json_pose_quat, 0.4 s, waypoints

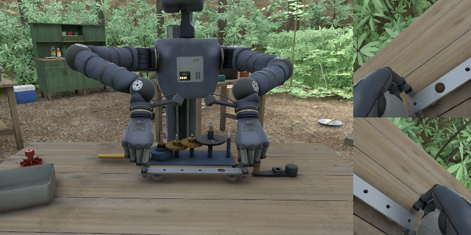R 647 -244 32, -1 0 -100, 98 -20 -1, 14, tips 15 27 124, 15 66 125, 7 45 62, -10 43 56, -22 41 51. L 703 11 32, -1 0 -100, -98 21 1, 14, tips 15 -26 124, 16 -65 125, 6 -45 63, -10 -42 56, -22 -42 51. Base. Camera 1305 -274 360, -95 17 -27, 18 98 -1
{"right": {"position": [0.647, -0.244, 0.032], "rotation": [0.005, -0.776, -0.631, 0.005], "gripper": 0.014, "thumb": [0.015, 0.027, 0.124], "index": [0.015, 0.066, 0.125], "middle": [0.007, 0.045, 0.062], "ring": [-0.010, 0.043, 0.056], "little": [-0.022, 0.041, 0.051]}, "left": {"position": [0.703, 0.011, 0.032], "rotation": [0.004, 0.628, -0.778, -0.004], "gripper": 0.014, "thumb": [0.015, -0.026, 0.124], "index": [0.016, -0.065, 0.125], "middle": [0.006, -0.045, 0.063], "ring": [-0.010, -0.042, 0.056], "little": [-0.022, -0.042, 0.051]}, "base": [0.000, 0.000, 0.000]}

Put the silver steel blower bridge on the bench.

{"right": {"position": [0.647, -0.244, 0.021], "rotation": [0.003, -0.776, -0.631, 0.002], "gripper": 0.016, "thumb": [0.015, 0.025, 0.124], "index": [0.015, 0.068, 0.125], "little": [-0.021, 0.041, 0.051]}, "left": {"position": [0.703, 0.011, 0.022], "rotation": [0.003, 0.629, -0.777, -0.002], "gripper": 0.016, "thumb": [0.015, -0.024, 0.124], "index": [0.016, -0.067, 0.126], "middle": [0.006, -0.044, 0.063], "ring": [-0.011, -0.042, 0.056]}}
